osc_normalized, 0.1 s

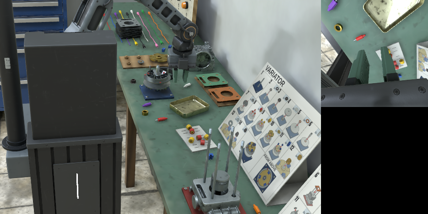R 191 -395 168, 4 0 -100, -11 -99 -1, 24. Base. Camera -1316 40 946, 84 -21 -50, -21 -98 6

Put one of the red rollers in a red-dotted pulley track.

[-0.144, -0.027, -0.018, 0.000, 0.003, -0.026, 0.48, 0.000, 0.000, 0.000]
